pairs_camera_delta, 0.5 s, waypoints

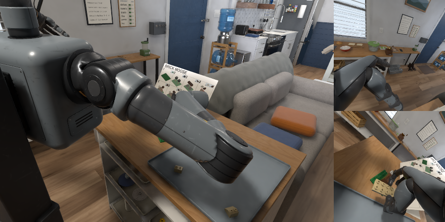R 49 78 917, 4 82 57, -56 -46 69, 14, tips 16 25 108, 26 66 110, 6 45 64, -14 42 57. L -493 -363 929, 55 38 74, 66 34 -67, 96, tips 17 13 122, 29 -106 123, 6 -107 125, -18 -107 121. Base. Camera 617, 4 -87 -48

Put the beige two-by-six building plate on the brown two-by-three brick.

R: position x=-37 y=-32 z=+58 rotation rx=-4.3 ry=+20.8 rz=+17.6 grip=-14 thumb thumb_x=+4 thumb_y=+23 thumb_z=-11 index index_x=-2 index_y=-21 index_z=-13 middle middle_x=+0 middle_y=+0 middle_z=+0 ring ring_x=+0 ring_y=+0 ring_z=+0 | L: position x=+0 y=+0 z=+0 | base forward=+0 left=+0 turn_left=+0.0
